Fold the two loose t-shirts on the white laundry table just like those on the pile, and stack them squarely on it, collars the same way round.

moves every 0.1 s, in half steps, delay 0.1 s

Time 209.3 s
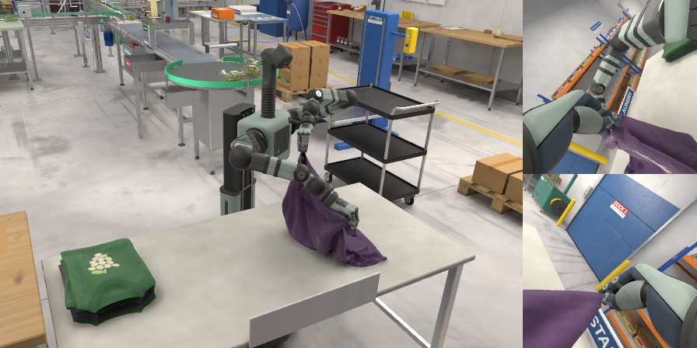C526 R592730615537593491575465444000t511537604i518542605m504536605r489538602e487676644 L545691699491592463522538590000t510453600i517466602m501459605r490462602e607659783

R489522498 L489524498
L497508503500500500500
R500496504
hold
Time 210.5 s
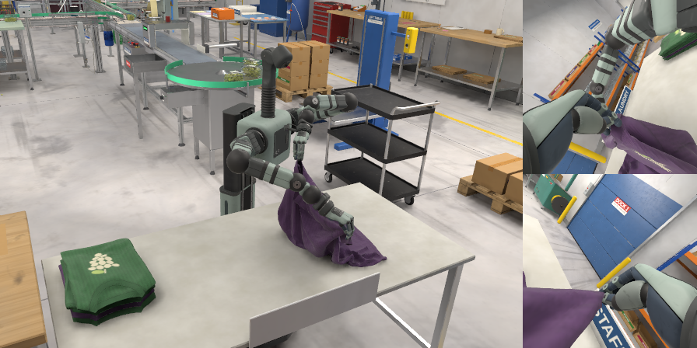C526 R589736613536593491576465445000t511537604i518542605m504536605r489538602e485678643 L543697697491593463521538590000t510453600i517466602m501459605r490462602e606661778

hold
hold
hold
hold
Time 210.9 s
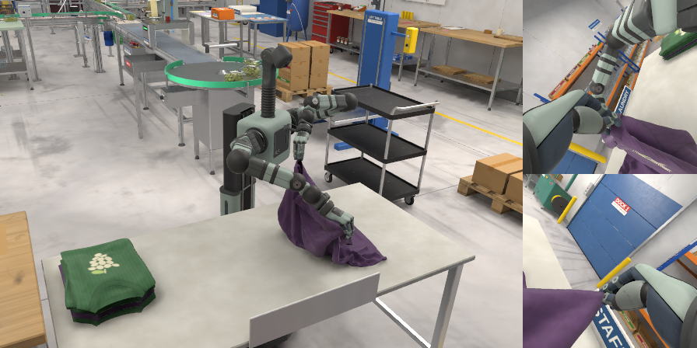C526 R589736613536593491576465445000t511537604i518542605m504536605r489538602e485678643 L543697697491593463521538590000t510453600i517466602m501459605r490462602e606661778

hold
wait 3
B499499500
B496494500
B492485500
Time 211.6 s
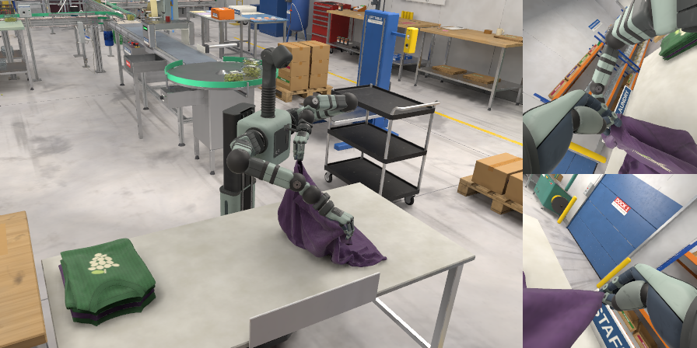C526 R589736613536593491576466445000t511537604i518542605m504536605r489538602e485678643 L543697697491593463521538590000t510453600i517466602m501459605r490462602e606661778

B486475500
B480467500
B475459500
B472452500
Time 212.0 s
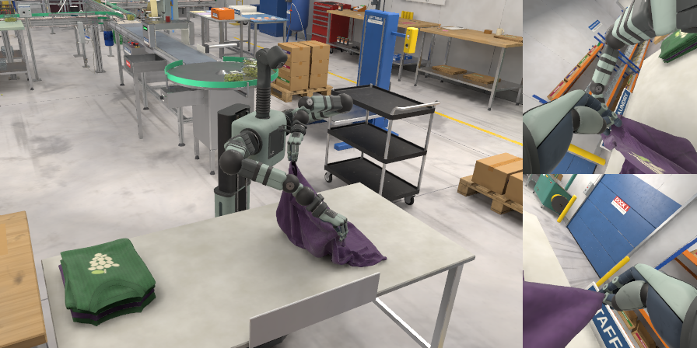C526 R580736609536593491576466445000t511537604i518542605m504536605r489538602e475678638 L534697693491593463521538590000t510453600i517466602m501459605r490462602e596661773

B469447500
B467444500
B465441500
B465441500
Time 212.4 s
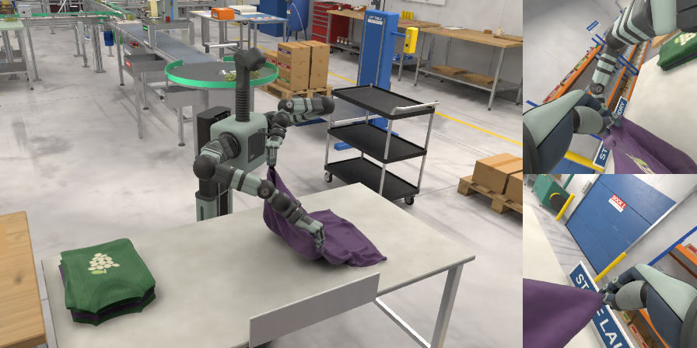C526 R557736596536593491576466445000t511537604i518542605m504536605r489538602e453678626 L511697680491593463521538590000t510453600i517466602m501459605r490462602e574661761

B465442499
B467444499
B469448500
B473454500
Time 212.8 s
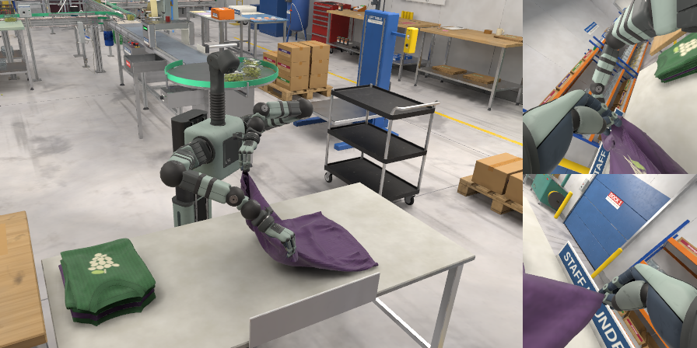C526 R531736583536593491576465444000t511537604i518542605m504536605r489538602e428678613 L485697667491593463522538590000t510453600i517466602m501459605r490462602e549661747

B477460500
B481468500
B486477500
B492486500
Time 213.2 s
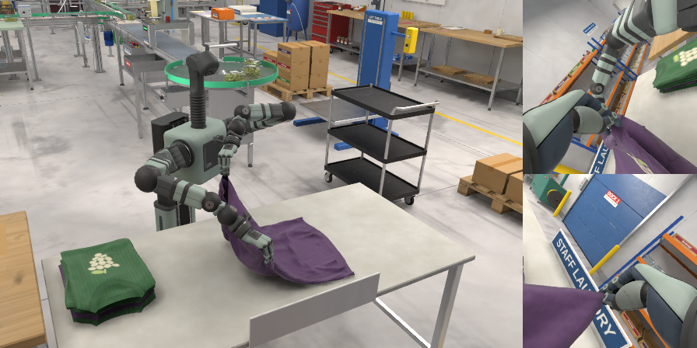C526 R513736573536593491576465444000t511537604i518542605m504536605r489538602e410678603 L467697657491593463522538590000t510453600i517466602m501459605r490462602e531662738

hold
hold
hold
hold
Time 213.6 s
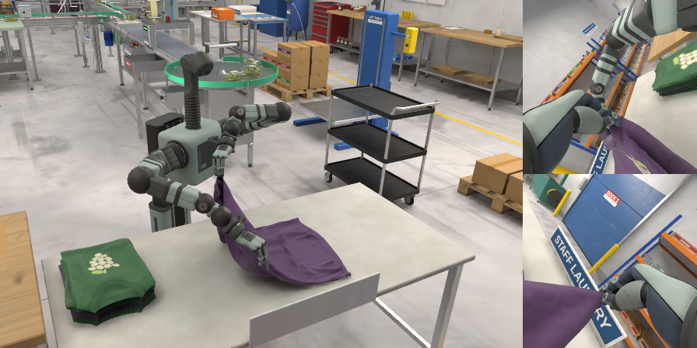C526 R510736571536593491576465445000t511537604i518542605m504536605r489538602e407678601 L464697655491593463521538590000t510453600i517466602m501459605r490462602e528662737

hold
hold
hold
hold
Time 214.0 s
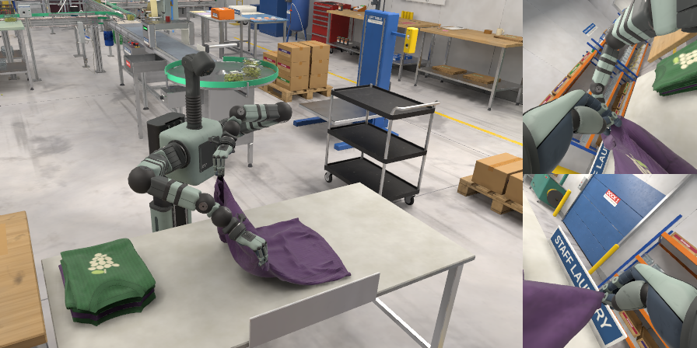C526 R510736571536593491576465444000t511537604i518542605m504536605r489538602e406678601 L464697655491593463522538590000t510453600i517466602m501459605r490462602e528661736

R501498504
hold
hold
hold
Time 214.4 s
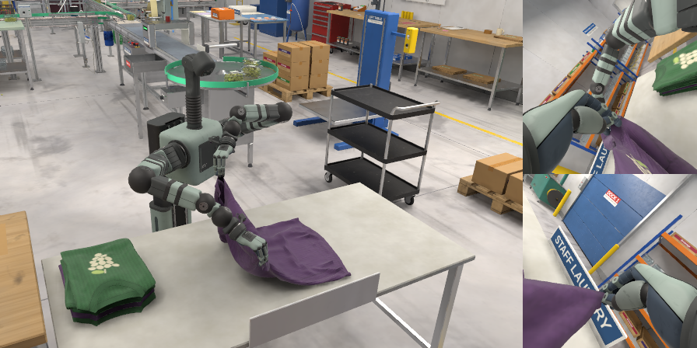C526 R510736571536593491576466445000t511537604i518542605m504536605r489538602e406678601 L464697656491593463521538590000t510453600i517466602m501459605r490462602e528661736

hold
hold
hold
hold
hold
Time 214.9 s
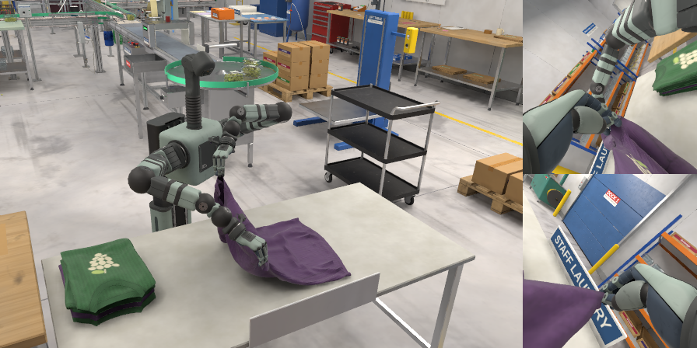C526 R510736571536593491576465444000t511537604i518542605m504536605r489538602e406678601 L464697655491593463521538590000t510453600i517466602m501459605r490462602e528661736

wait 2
R496510501 L493514498502500499500
R494524500499500503500 L486536492
R490540497500502506500 L477560485504498499500
R490550497501502508500 L474574482506498498500
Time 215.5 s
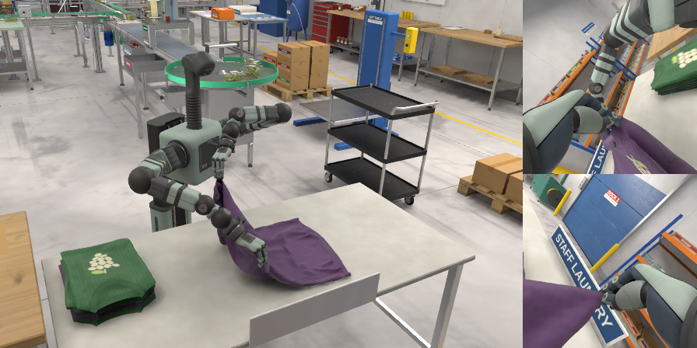C526 R509739571535593491576466445000t511537604i518542605m504536605r489538602e406679601 L463701654491593464522537590000t510453600i517466602m501459605r490462602e527662734

R490552495500502506500 L471582481508498499500e483542442
R490552495498502507500 L472584483506498498500
R489552498499500509500 L473586485506496498500
R491550499499500509500 L475586486506496498500
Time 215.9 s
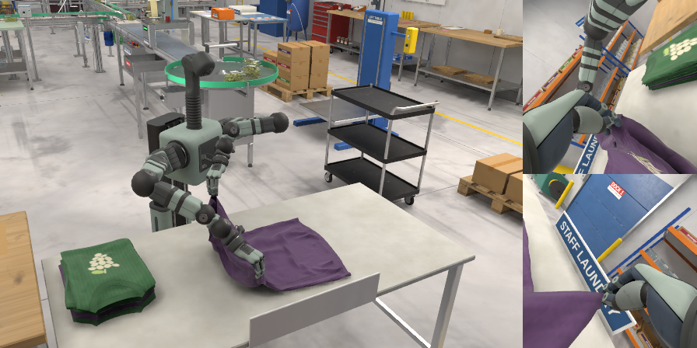C526 R507750569530595491577470443000t511537604i518542605m504536605r489538602e409681601 L457718650493595469520532593000t510453600i517466602m501459605r490462602e523670722

R490548497498502507500 L476588488506498500500e482556458
R490546497498502507500 L477586489506500498500i498511494e484562463
R490544497500502506500 L478588491506500498500e484566468
R491544499501502508500 L478588491504500499500e483562472
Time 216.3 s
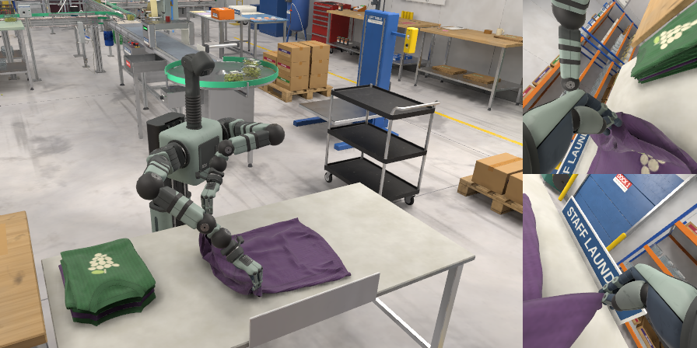C526 R505761568524596490578474443000t511537604i518542605m504536605r489538602e413684600 L452737646494596473519527594000t510453600i517466602m501459605r490462602e519680713

R491542499499500509500 L478588491504500499500e483562477
R493540498498500507500 L480586493504500499500
R492538496498502507500 L481586494504500500500
R493538498499502509500 L483586494504500500500
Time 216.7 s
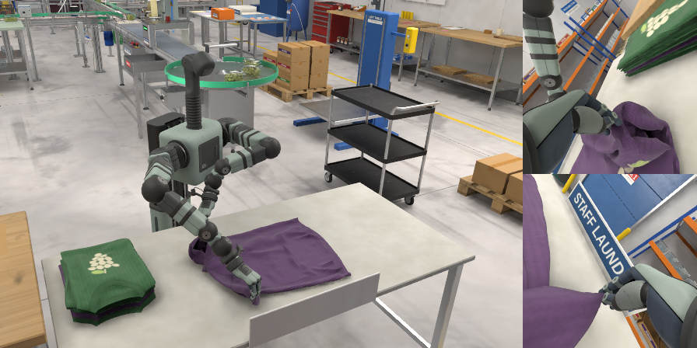C526 R503771568519598490579479443000t511537604i518542605m504536605r489538602e417687600 L448756644496597477519524595000t510453600i517465603m501459605r490462602e515693708

R494530500 L488570496
R496520501500500504500 L491550499502500499500
R496508501 L496526501
L497508503
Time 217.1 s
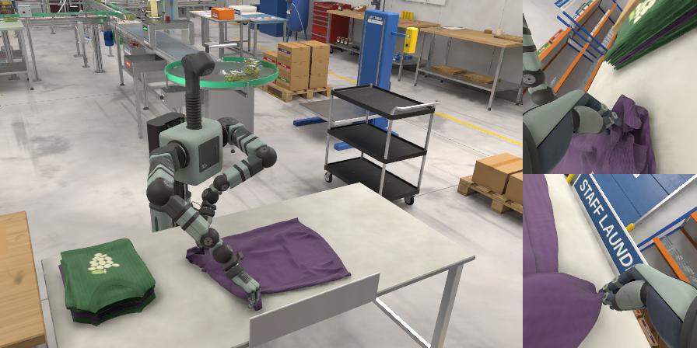C526 R502778567514598489579482442000t511537604i518542605m504536605r489538602e421689600 L445771643496598479519521596000t510453600i517465603m501459605r490462602e511701706

hold
L499498503
hold
hold
R501496504
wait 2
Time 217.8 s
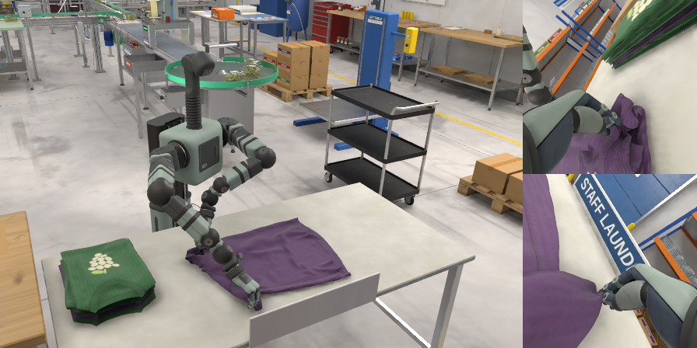C526 R502778567514598489580482442000t511537604i518542605m504536605r489538602e421689600 L445772643496598480519521596000t510453600i517465603m501459605r490462602e511702705

R500498504
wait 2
Rt505525487i497483491m500495496r500503500 Lt505486492i498509495m502506496r499497500
Rt503506497i499499499m499512503r499512502 L499500503t503505501i501493502m501495500r499488502
Rt501482501i500520501m499525502r499522501 Lt503525504i502474504m500480501r498477501
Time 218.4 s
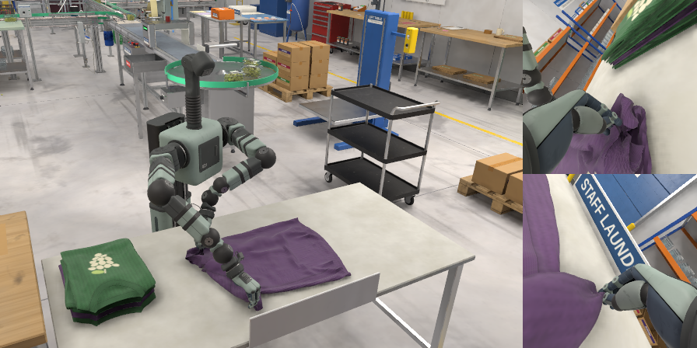C526 R502778567514598489580482442000t512537604i519542606m504537605r489540602e422689600 L445772643496598479519521596000t510453600i518465603m501459605r489461602e511702705

Rt501474501i500524500m499529501r499525501 Lt501537505i501471503m501475501r500474500
Rt502470501i499522499r500517499 Lt502541505i500472502m501478500r500480499
Rt500483500i499513499m500511499r502507498 Lt502526501i499484499m502486498r502490499
Rt500494500m500504499r501505498 Lt501509499i499493499m501495499r501496499
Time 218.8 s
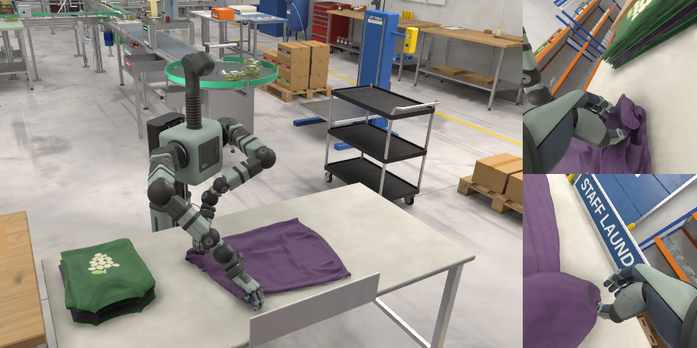C526 R502778567514598489580482442040t513513605i518565606m503566606r488564603e422689600 L445773643496598479519521596038t512486605i519436606m502435606r489434603e511702705

Ri500501500r501504499 Lt500501500
Rt500501500 Lt499498500
hold
hold
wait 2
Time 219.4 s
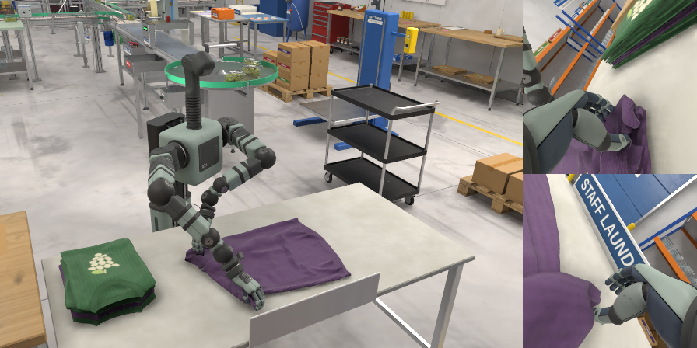C526 R502778567514598489580482442045t513511605i518568605m503568605r490568602e422689600 L445773643496598479519521596045t512489604i518432605m503432605r489432602e511702705

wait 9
R499494503 L501494502
R499482503e500492500 L501482502e501490502
R499464503e498476501 L499466503e501474502
R499450503e500460500 L497452503e500458500
R497446503e502454499 L499446503e500452500
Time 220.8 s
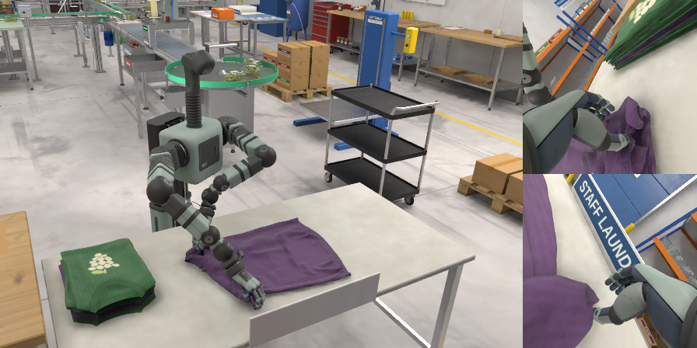C526 R502774567514598489580482442045t513511605i518568605m503568605r490568602e421687600 L445769642496598479519521596045t512489604i518432605m503432605r489432602e511699706

R499448503e503454501 L499450503e500454500
R501452502e504458500 L499454503e500456500
R501454502e504458500 L499456503e500456500
R499454503e504456500 L499454503e500454500
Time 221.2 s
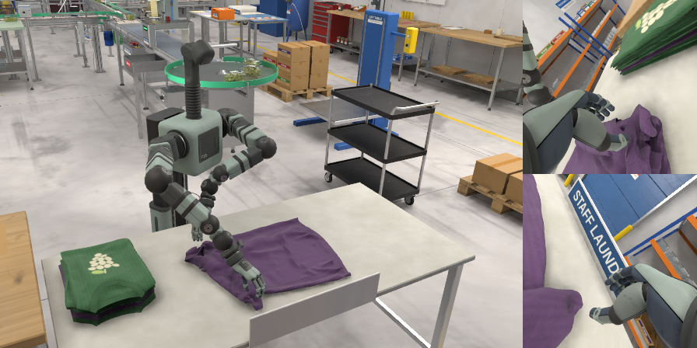C526 R502764567514598489580482442045t513511605i518568605m503568605r490568602e420677600 L445758642496598479519521596045t512489604i518432605m503432605r489432602e511689706

R499458503e507458502 L500458504e500456500
R499470503e509470501 L500472504e498468501
hold
hold
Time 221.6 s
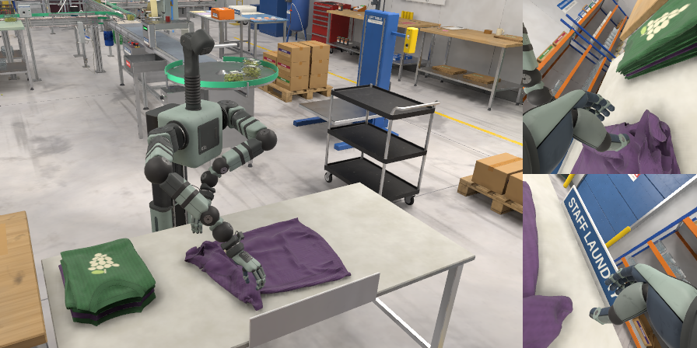C526 R502756567514598489580482442045t513511605i518568605m503568605r490568602e421668600 L445750643496598479519521596045t512489604i518432605m503432605r489432602e511680706

hold
hold
hold
B501501501
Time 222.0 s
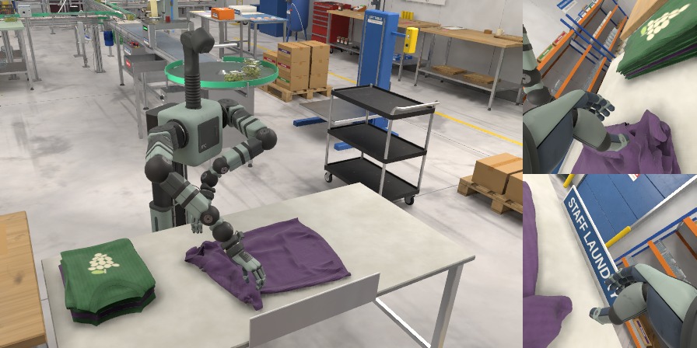C526 R502756567514598489580483442045t513511605i518568605m503568605r490568602e421668600 L445750642496598480519521596045t512489604i518432605m503432605r489432602e511680706

B505506506
B511515516
B518526526
B525535536
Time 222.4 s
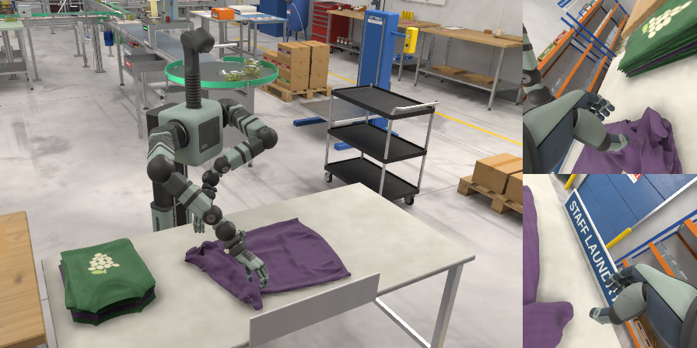C526 R507756569515598490581482444045t513511605i518568605m503568605r490568602e427668601 L448750644497598480517521596045t512489604i518432605m503432605r489432602e515680709

B530543543
B534549550
B536553554
B537555556
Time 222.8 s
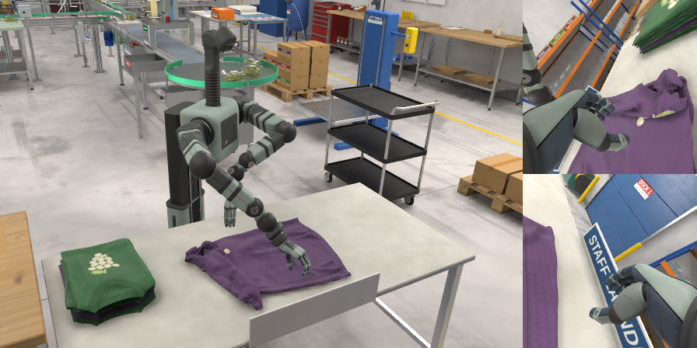C526 R547756590515598491587483454045t513511605i518568605m503568605r490568602e462668612 L479750657499598479505521598045t512489604i518432605m503432605r489432602e536680729

B537556556
R495496504 B537554555
B534550551
B531545546
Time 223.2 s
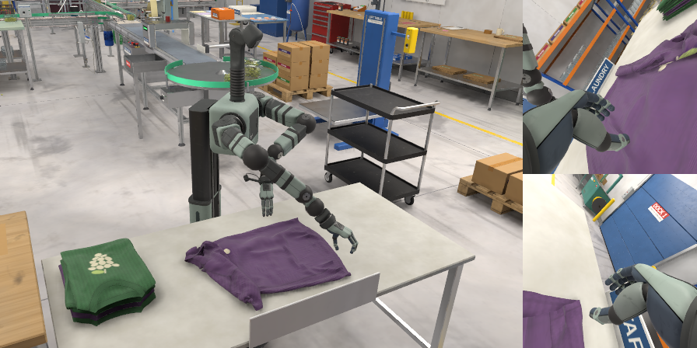C526 R592756624516598494593483469045t513511605i518568605m503568605r490568602e505667631 L515750679502598479489521597045t512489604i518432605m503432605r489432602e559680759

B526537538
B520529530
B514519521
B507509510
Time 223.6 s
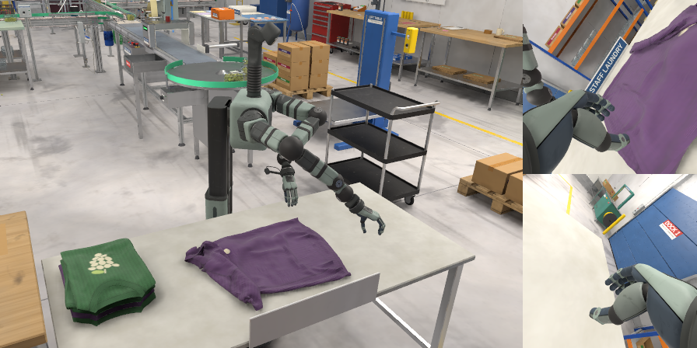C526 R622756654517598496596483480045t513511605i518568605m503568605r490568602e533667650 L539750699504598479478521595045t512489604i518432605m503432605r489432602e572680783

hold
hold
hold
L501498504
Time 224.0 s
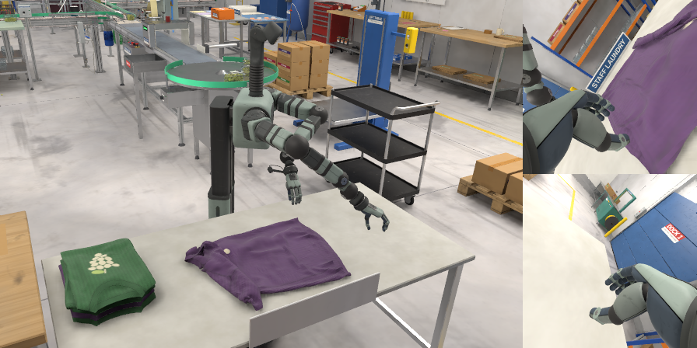C526 R625756657517598496597482481045t513511605i518568605m503568605r490568602e537668653 L541750701505598480476521595045t512489604i518432605m503432605r489432602e574680786

hold
hold
hold
hold
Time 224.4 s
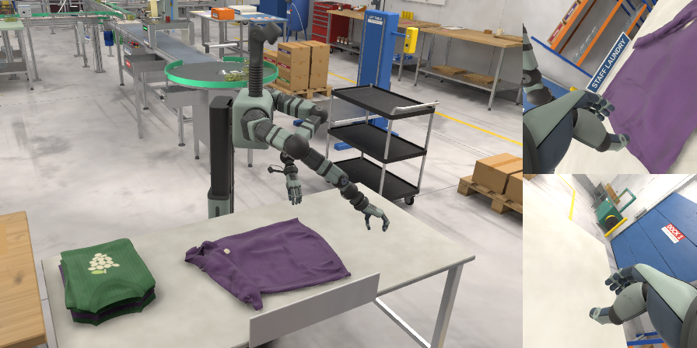C526 R626756658517598496597483482045t513511605i518568605m503568605r490568602e538668653 L542750702505598480476521595045t512489604i518432605m503432605r489432602e574680787

R486500492500506500500t500501500m500499500r500499500 L501502502502500499500t500499500i500501500r500501500
R476504488501514502500t500504500i500496500m500496500r500496500 L508508504503498501500t500495500i500504500m500504500r500504500
R463508480503522503500t500505500i500495500m500495500r500495500 L513514506505498502500i500505500m500505500r500505500
R455510472504526505500t500505500i500495500m500495500r500495500 L515516507505498502500t500495500i500505500r500505500
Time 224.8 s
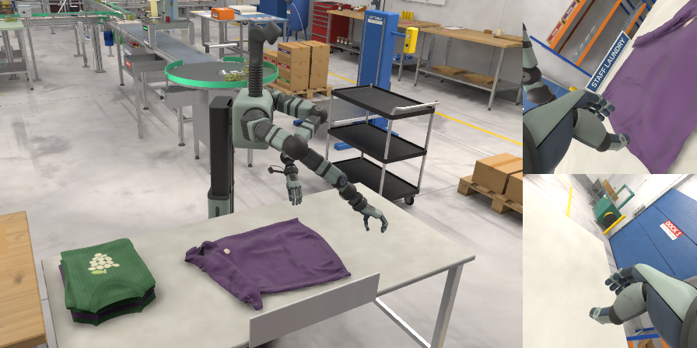C526 R623756656516599496596483477043t513511605i518567605m503567605r490567602e537668652 L542751701505598481476520595043t512488604i518433605m503432605r489433602e574680787

R449512466504528505500t500505500i500495500m500496500r500496500 L517518506507498502500t500496500i500504500m500505500r500504500
R446510465504530505500t500507498i500496499m500498499 L515520505507498502500t500496500m500501500
R446512465502530506500t500501500i500499500m500499500r500499500 L515520505507496502500t501487498i500507499m500503500
R449512466502530506500t499500500i500499500m500499500r500499500 L517518504507496502500t500499500i500501500
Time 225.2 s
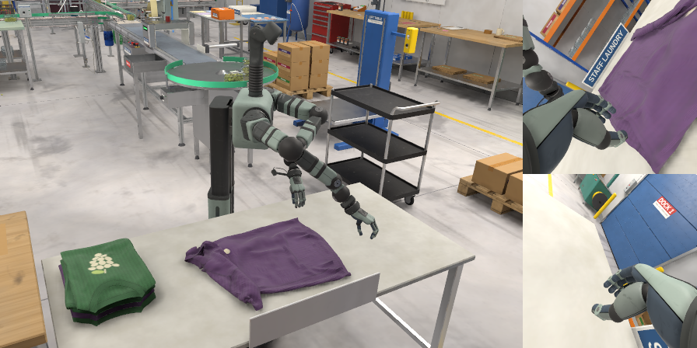C526 R613759649512599496590487457031t513518605i518561605m503562605r490562602e531668649 L546755702503599486474515595032t512483604i518438605m503438605r490438602e574681787

R449512466504530505500t500498500 L517518504507498502500t501494499i500504499m500503500
R449510466504530505500 L517518504507498502500t500505501i500498500m500500501
R449510466502530506500 L517518504507498502500
R447512467502530506500i500501500 L515520507507496502500i500497501m500499500
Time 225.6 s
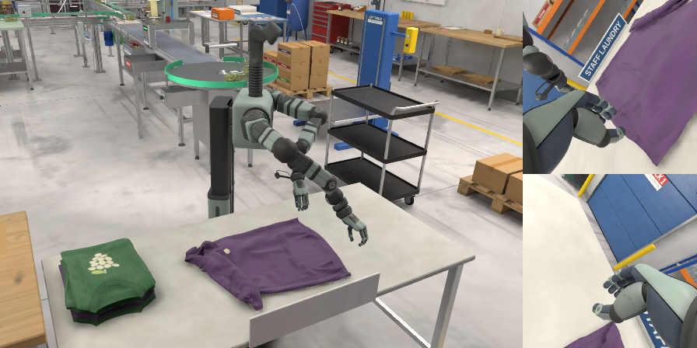C526 R603762641508600497579492439030t513518604i518560605m503561605r490561602e526668647 L550760703502600491472509595024t513477604i518442605m503440605r490439602e574682787

R447512467504530505500 L517520506505496502500
R449512466504530505500 L517518504505498502500
R449512466504530505500 L517518504506498500500
R449512466502528506500 L517518504507498502500
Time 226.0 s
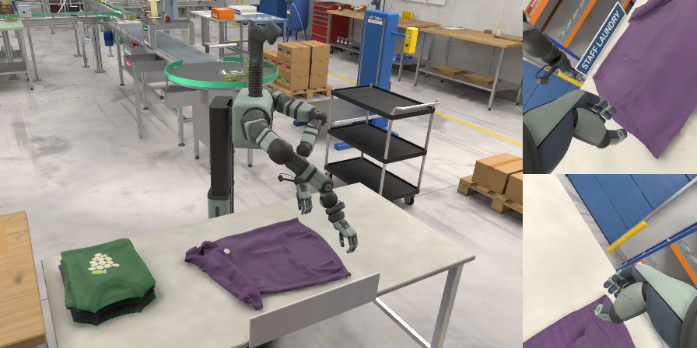C526 R592765633504600498563496423031t513518604i518561605m503561605r490561602e523669645 L554764704501600496470505595030t513481604i518439606m503439605r490439602e573683786

R458508473502524506500 L514514503505498502500
R470504482501516504500 L508510504503498501500
R484500491501508502500e495508498 L504504505502498499500e498510501
hold
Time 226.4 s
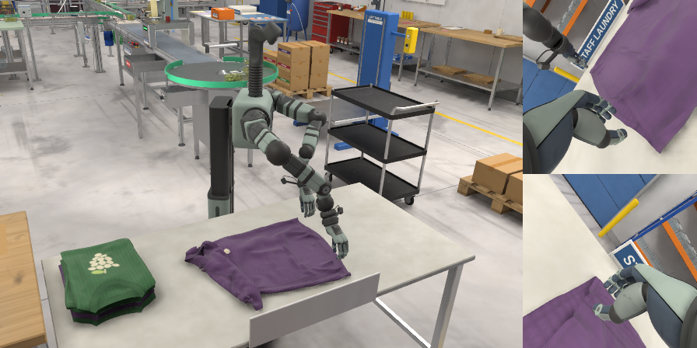C526 R583767627500600500549500413031t513518604i518561605m503561605r490561602e520670645 L557767704500600500468500595030t513481604i518439606m503439605r490439602e573685786

L499498503
hold
R499498503
hold
R499502503 L498502501
R497508503 L499508496e495516498
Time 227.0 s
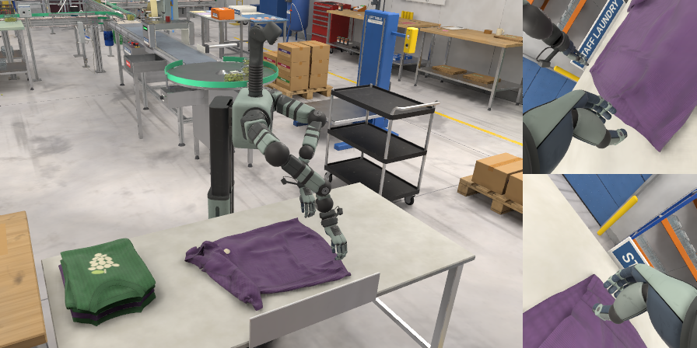C526 R582768627500600500548500412031t513518604i518561605m503561605r490561602e520671644 L557768704500600500468500595030t513481604i518439606m503439605r490439602e573685786

R494518502 L497518493e491530499
R494526502 L498526490500498500500e488534496
R494530502 L498532490500496500500e485536493
R493532503 L498534490500496500500e481542494
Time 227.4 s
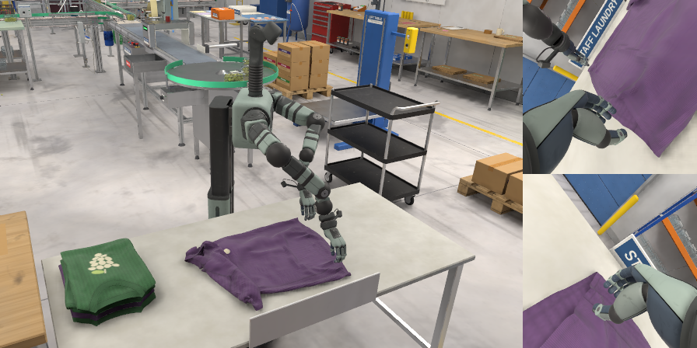C526 R582771627500600500548500412031t513518604i518561605m503561605r490561602e521672645 L557771703500600500467500594030t513481604i518439606m503439605r490439602e571690785

R494532502 L497534493e482540496
R497532503 L497534497499498498500e483538500
R497528503 L498532501e485534501
R499518503 L499522503e489526504
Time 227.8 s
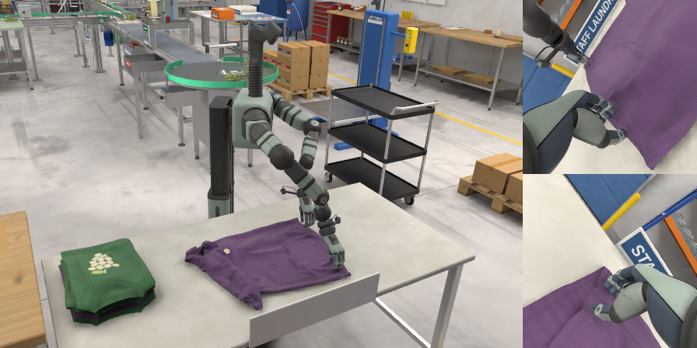C526 R581779627500600500548500413031t513518604i518561605m503561605r490561602e525676646 L557779701500600500465500594030t513481604i518439606m503439605r490439602e568699785

R498510501 L499514503e493516503
hold
L497504503500500500500
Rt500500501
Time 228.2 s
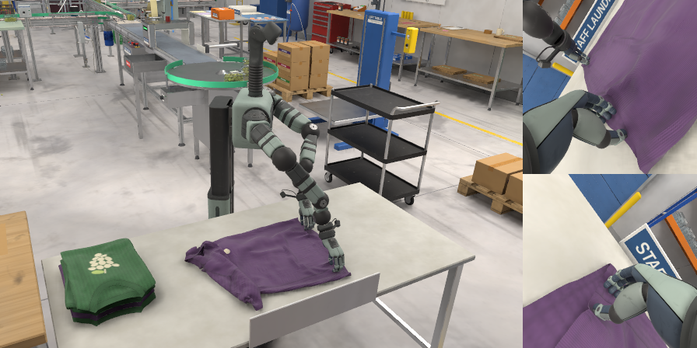C526 R581782627500600500548500413031t513518604i518561605m503561605r490561602e526677647 L557782700501600500465500594030t513482604i518440605m503439605r490439602e566702786

Lt500501500
Li500499500
Rt500503500i500497500m500497500r500497500 Lt500496500i500504500m500503500r500504500
Rt500506500i500495500m500495500r500495500 Lt500495500i500505500m500505500r500505500
Rm500495500 L500504504r500505500
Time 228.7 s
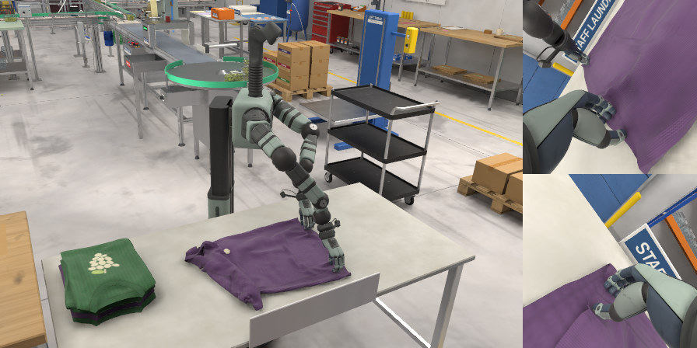C526 R581782627500600500548500413028t513519605i518560605m503559605r490560602e526677647 L557782700500600500464501593028t513481604i518441605m503441605r490441602e566702786

Rt500506500i500495500m500495500r500495500 Lt500495500i500505500m500505500r500505500
Rt500505500i500495500m500495500r500495500 Lt500496500i500505500m500505500r500505500
Rt500505500i500495500m500495500r500495500 L498504505t500496500i500505500r500505500
Rt500506500i500495500m500495500r500495500 Lt500496500i500505500m500505500r500505500
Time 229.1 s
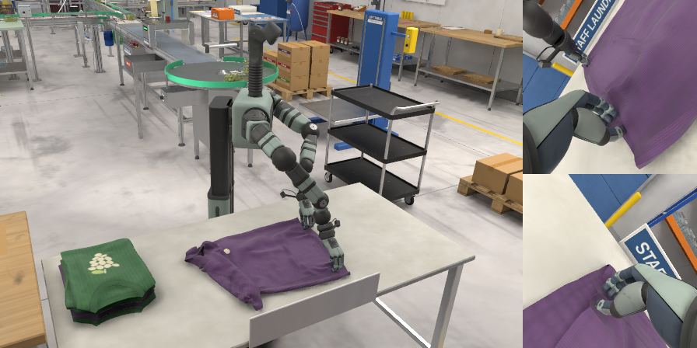C526 R581782627500600500548500413016t513525605i518554605m503553605r490553602e526677647 L557782700500600500465501594017t513476605i518447605m503447605r490447602e566702786

Rt500506500i500495500m500495500r500495500 Lt500495500i500505500m500505500r500505500
Rt500506500i500494500m500495500r500495500 Lt500495500i500505500m500505500r500505500
Rt500506500i500494500m500495500r500495500 Lt500495500i500506500m500505500r500505500
Rt500506500i500494500m500494500r500495500 Lt500495500i500506500m500505500r500505500
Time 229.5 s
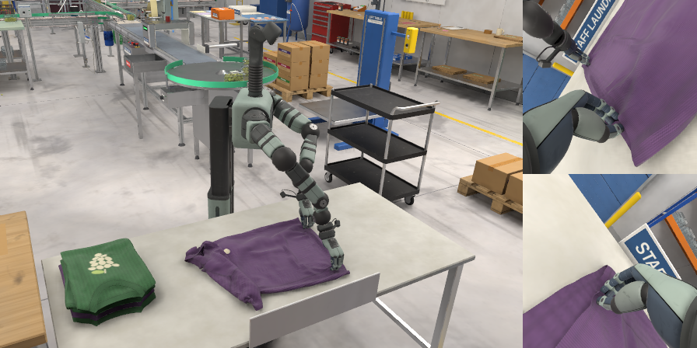C526 R581782627500600500548500413004t513531605i518548606m503547606r490548602e526677647 L557782700500600500465501593007t513471605i518452606m503452605r489453602e566702786

Rt500507499i500494499m500494499r500495500 Lt500495500i500506500m500505500r500505500
Rt500508499i500493498m500494499r500495500 Lt500494500i500506499m500505500r500506500
R498500501r500495500 Lt500493500i500506498m500506500r500506500
Rt501516494i499491497m501496498r500496500 Lt500497499m500506499
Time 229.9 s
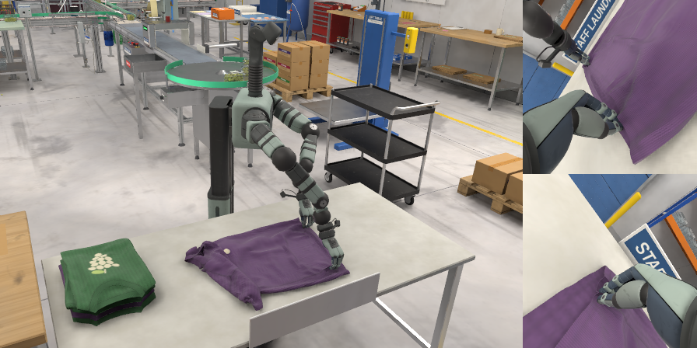C526 R581782627500600500548500413000t513534606i519544606m503543606r490542602e526677647 L557782700500600500465500594000t512469606i518457606m503456606r489459603e566702786

Rt503529488i497484493m501491495 Lt501485494i499510496m501505497
Rt504537481i497479490m501488494 Lt503473488i497516493m501508495
Lt505464481i496520489m501510494
hold
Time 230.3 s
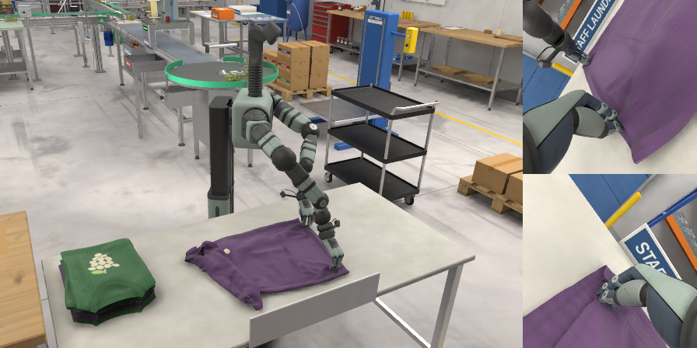C526 R581782627500600500548500413000t513536605i519543606m504543606r490539602e526677647 L557782700500600500465500594000t512469606i519459605m503458606r489462602e566702786

R499500503
hold
hold
L500506504
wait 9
R501490502497500499500 L498494505497504499500
